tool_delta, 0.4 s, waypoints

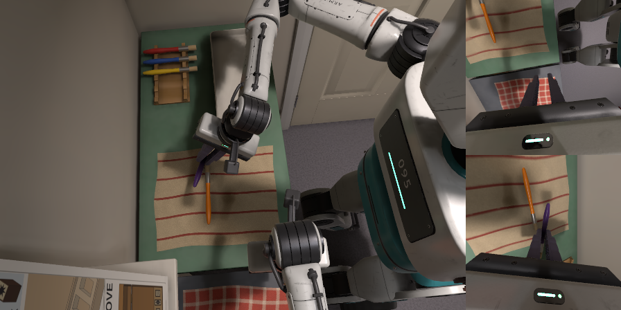R -93 836 343, -42 91 5, -87 -41 25, 11. L 69 782 84, 0 100 0, 100 0 6, 24. Base. Camera 1674, -3 92 38, 100 3 0

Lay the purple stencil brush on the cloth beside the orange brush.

R552457498492509469497 L500500500500500499500 B499500500
